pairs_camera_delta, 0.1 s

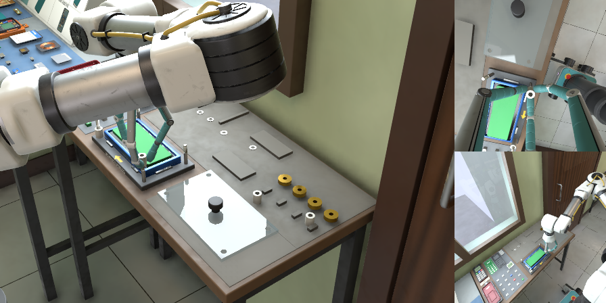R -166 13 1188, -1 81 59, -93 21 -30, 13, tips 0 -13 199, 11 7 199, -10 7 199. Base. Camera 782, 1 -81 -59

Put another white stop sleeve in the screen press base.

position x=+0 y=+11 z=+8 grip=-13 thumb thumb_x=+0 thumb_y=+3 thumb_z=-1 index index_x=-5 index_y=-3 index_z=-2 middle middle_x=+5 middle_y=-2 middle_z=-2 | base forward=+0 left=+0 turn_left=+0.0
